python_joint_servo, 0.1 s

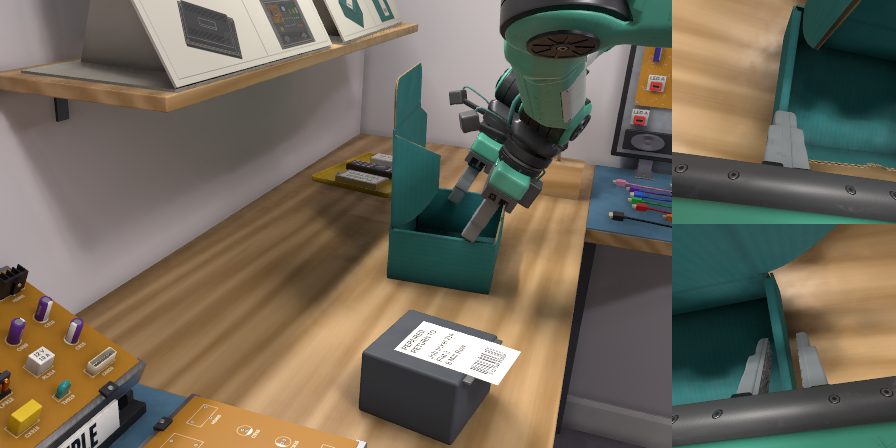R joints 71 61 -100 116 -137 62 -105, 549 -307 75, 42 -4 -91, -9 -100 0, 25. L joints 89 6 -117 104 54 -66 107, 518 -73 96, 42 -9 -90, -10 -99 5, 0. Torso joints 661. Base. Camera 525 917 468, 18 -92 -36, -98 -21 5
right.servo_j([1.233, 1.060, -1.737, 2.028, -2.387, 1.089, -1.832])
right.gripper.move(0.025)
left.servo_j([1.553, 0.110, -2.043, 1.821, 0.938, -1.151, 1.873])
left.gripper.move(0.000)
torso.move(0.661)
base.move(0.000, 0.000, 0.000)

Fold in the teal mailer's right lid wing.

right.servo_j([1.297, 1.141, -1.722, 2.042, -2.260, 1.021, -1.958])
right.gripper.move(0.000)
left.servo_j([1.527, 0.103, -2.059, 1.793, 0.925, -1.133, 1.870])
torso.move(0.664)
base.move(0.000, 0.000, 0.001)
